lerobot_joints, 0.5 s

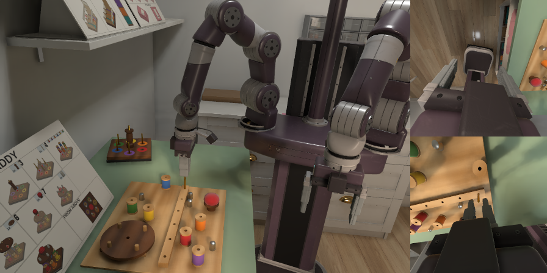R joints 43 5 42 116 0 17 35, 255 -371 875, 0 0 -100, -98 -21 0, 20. L joints -21 16 23 100 0 41 21, 410 55 955, 0 0 -100, 0 -100 0, 94. Torso joints 683. Base. Camera 1037 -24 1377, -86 -31 -41, -36 93 4
{"right_j1.pos": 42.9, "right_j2.pos": 5.0, "right_j3.pos": 42.1, "right_j4.pos": 116.1, "right_j5.pos": -0.4, "right_j6.pos": 16.7, "right_j7.pos": 35.3, "right_grip.pos": 21, "left_j1.pos": -20.8, "left_j2.pos": 16.2, "left_j3.pos": 22.6, "left_j4.pos": 100.3, "left_j5.pos": 0.0, "left_j6.pos": 40.9, "left_j7.pos": 20.8, "left_grip.pos": 100, "t1.pos": 683.5, "forward.pos": 0.0, "left.pos": 0.0, "turn_left.pos": 0.0}

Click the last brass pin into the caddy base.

{"right_j1.pos": 43.1, "right_j2.pos": 7.2, "right_j3.pos": 43.7, "right_j4.pos": 115.0, "right_j5.pos": -0.2, "right_j6.pos": 13.8, "right_j7.pos": 35.0, "right_grip.pos": 21, "left_j1.pos": -20.8, "left_j2.pos": 16.2, "left_j3.pos": 22.6, "left_j4.pos": 100.3, "left_j5.pos": 0.0, "left_j6.pos": 40.9, "left_j7.pos": 20.8, "left_grip.pos": 100, "t1.pos": 683.4, "forward.pos": 0.0, "left.pos": 0.0, "turn_left.pos": 0.0}
